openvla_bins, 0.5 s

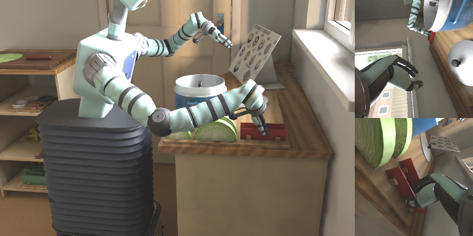R 296 47 1319, 40 87 29, 15 -37 92, 14, tips 13 26 104, 18 52 105, 4 53 105. L 228 -324 1714, 78 61 13, -7 -12 99, 20, tips 13 -23 104, 17 -56 106, 3 -56 106. Base. Camera 589, -3 -93 -37

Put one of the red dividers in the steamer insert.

128 128 128 128 128 128 0 128 135 128 128 122 128 128 120 128 128 128 128 128 128 128 63 128 128 128 128 128 128 128 128 128 128 128 128
